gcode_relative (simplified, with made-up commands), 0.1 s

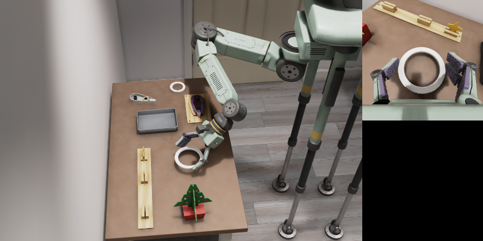R 620 344 844, 67 33 -67, 51 -86 9, 103. Base. Camera 565 1381 2108, 5 -69 -72, -100 -6 -2

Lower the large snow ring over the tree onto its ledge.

G91 G1 X-0.9 Y13.6 Z20.0 A0.0 B0.0 C3.6 S101.0
